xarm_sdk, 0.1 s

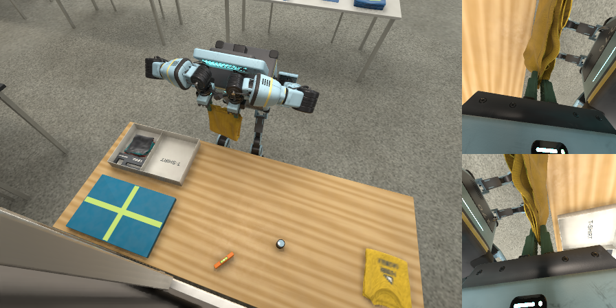R 384 -82 301, -14 3 -99, 99 -1 -14, 8. L 387 59 298, -14 -1 -99, -99 1 14, 8. Base. Camera 1118 289 1136, -51 -18 -84, -31 95 -2
right.set_servo_cartesian([383.8, -82.3, 300.6, -172.0, -1.7, 89.2])
right.set_gripper_position(59)
left.set_servo_cartesian([386.7, 58.8, 298.0, 171.9, -0.6, -90.5])
left.set_gripper_position(61)
base.move(0.0, 0.0, 0.0)

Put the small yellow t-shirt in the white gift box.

right.set_servo_cartesian([383.8, -82.6, 300.7, -172.0, -1.7, 89.2])
right.set_gripper_position(61)
left.set_servo_cartesian([386.7, 58.5, 298.1, 171.8, -0.6, -90.5])
left.set_gripper_position(64)
base.move(11.5, -34.7, 0.0)
